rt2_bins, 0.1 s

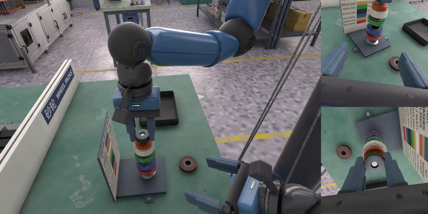R 516 -158 179, 0 0 -100, 87 -49 0, 36. L 444 -8 130, 40 -85 -35, -90 -43 0, 93. Camera 634 171 531, -36 -70 -62, -87 49 -4

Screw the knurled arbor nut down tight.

0 128 128 128 128 128 127 80 128 128 128 128 128 128 4
